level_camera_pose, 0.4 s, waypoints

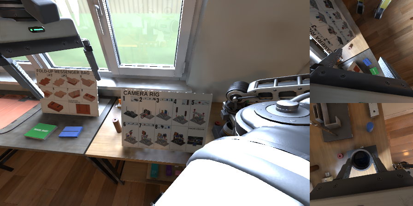R 361 406 290, 34 94 -3, -10 0 -100, 57. L -202 127 218, 0 100 0, -76 0 -65, 110. Base. Head -40 41. Camera 537, 0 66 75, 100 0 0
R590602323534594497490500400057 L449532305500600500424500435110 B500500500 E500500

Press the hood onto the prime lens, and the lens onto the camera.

R590605323533594497490500400048 L449532304
